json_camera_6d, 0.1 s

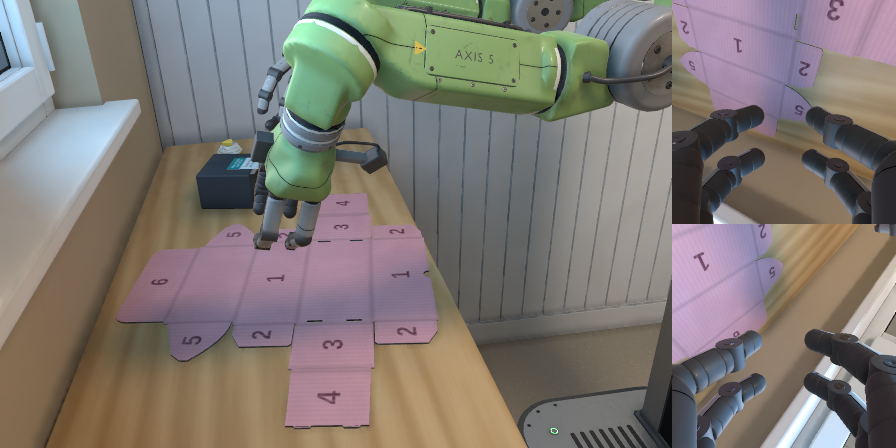R -89 -163 936, -47 84 -28, -14 -38 -92, 30, tips 18 -23 147, 18 23 147, -18 23 147, -18 -23 147. L -69 -2 706, -29 59 75, 9 80 -60, 29, tips 18 23 146, 18 -23 147, -18 -23 147, -18 22 147. Base. Camera 1326, -6 -88 -46
{"right": {"position": [-0.089, -0.163, 0.936], "rotation": [0.872, 0.391, -0.293, -0.138, -0.378, -0.916], "gripper": 0.030, "thumb": [0.018, -0.023, 0.147], "index": [0.018, 0.023, 0.147], "middle": [-0.018, 0.023, 0.147], "ring": [-0.018, -0.023, 0.147]}, "left": {"position": [-0.069, -0.002, 0.706], "rotation": [0.954, 0.106, 0.280, 0.087, 0.797, -0.598], "gripper": 0.029, "thumb": [0.018, 0.023, 0.146], "index": [0.018, -0.023, 0.147], "middle": [-0.018, -0.023, 0.147], "ring": [-0.018, 0.022, 0.147]}, "base": [0.000, 0.000, 0.000]}

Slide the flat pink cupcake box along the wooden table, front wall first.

{"right": {"position": [-0.085, -0.180, 0.999], "rotation": [0.931, 0.364, 0.036, 0.048, -0.024, -0.999], "gripper": 0.030, "thumb": [0.018, -0.023, 0.147], "index": [0.018, 0.023, 0.147], "middle": [-0.018, 0.023, 0.147], "ring": [-0.018, -0.023, 0.147]}, "left": {"position": [-0.092, -0.029, 0.726], "rotation": [0.948, 0.279, 0.157, -0.129, 0.782, -0.610], "gripper": 0.030, "thumb": [0.018, 0.023, 0.147], "index": [0.018, -0.023, 0.147], "middle": [-0.018, -0.023, 0.147], "ring": [-0.018, 0.023, 0.147]}, "base": [0.000, 0.000, 0.000]}
